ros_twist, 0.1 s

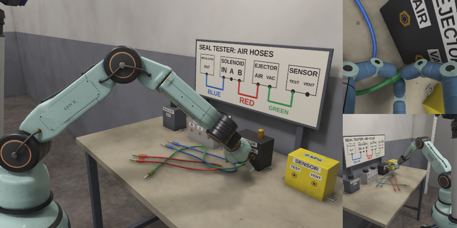R 621 -290 892, 69 11 -71, 49 -80 35, 11, tips 0 -14 133, 9 5 129, -14 7 132. Base. Camera -160 -843 1388, 59 75 -32, 79 -62 0

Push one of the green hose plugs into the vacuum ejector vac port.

twist: {linear: {x: 0.011, y: -0.001, z: 0.025}, angular: {x: 0.00, y: 0.00, z: 0.00}}
gripper: {position: 0.000}
thumb: {thumb_x: 0.000, thumb_y: 0.000, thumb_z: 0.000}
index: {index_x: 0.000, index_y: 0.000, index_z: 0.000}
middle: {middle_x: 0.000, middle_y: 0.000, middle_z: 0.000}
cmd_vel: {linear: {x: 0.000, y: 0.000}, angular: {z: 0.00}}
